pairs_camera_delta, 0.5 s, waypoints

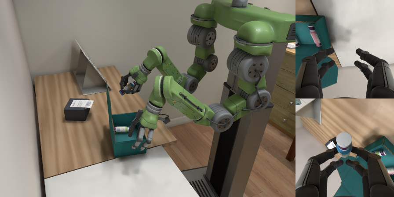R -113 -51 1240, -62 58 53, 60 79 -16, 26, tips 18 -21 147, 18 21 146, -18 10 143, -18 -11 143. L -45 167 953, -42 83 37, 24 49 -84, 54, tips 18 35 147, 18 -35 146, -18 -35 146, -18 35 146. Base. Camera 773, 2 -87 -50

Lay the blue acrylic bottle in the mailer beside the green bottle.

R: position x=+5 y=+87 z=-93 rotation rx=-29.4 ry=+13.9 rz=+10.1 grip=-14 thumb thumb_x=+0 thumb_y=+3 thumb_z=-1 index index_x=+0 index_y=-5 index_z=-2 middle middle_x=+0 middle_y=+7 middle_z=+2 ring ring_x=+0 ring_y=-7 ring_z=+2 | L: position x=+0 y=+0 z=+0 grip=-1 thumb thumb_x=+0 thumb_y=+0 thumb_z=+0 index index_x=+0 index_y=+0 index_z=+0 middle middle_x=+0 middle_y=-1 middle_z=+0 ring ring_x=+0 ring_y=+0 ring_z=+0 | base forward=+0 left=+0 turn_left=+0.0
